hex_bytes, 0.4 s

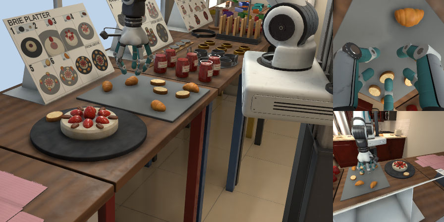R -99 451 1393, -1 100 -1, 65 1 76, 59, tips 0 -38 146, 36 -12 147, 22 30 147, -22 30 147, -36 -12 147. Camera 1413, 2 40 92, 100 -4 0

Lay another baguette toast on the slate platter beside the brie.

805CA07DA7F47F17D8A0B800800800800800800800800800800800800800800800
